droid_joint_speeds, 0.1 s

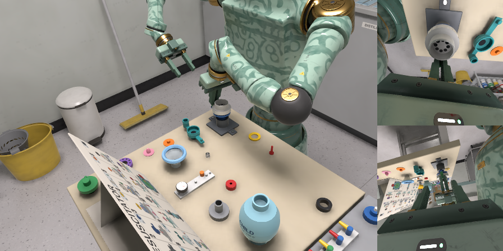R joints 78 81 -91 136 134 -42 -54, 334 -153 145, 0 84 -54, -100 0 1, 54. L joints 80 24 -86 129 100 -101 35, 331 4 90, 0 -26 -97, 99 -15 4, 6. Torso joints 263. Base. Camera 881 707 712, -41 -66 -63, -80 59 -10

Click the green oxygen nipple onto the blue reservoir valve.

[0.00, 0.00, 0.00, 0.00, -0.01, 0.00, 0.01, 0.51, -0.17, 0.24, 0.15, 0.13, -0.17, 0.21, -0.25, 0.96, 0.000, 0.000, 0.000, 0.00]
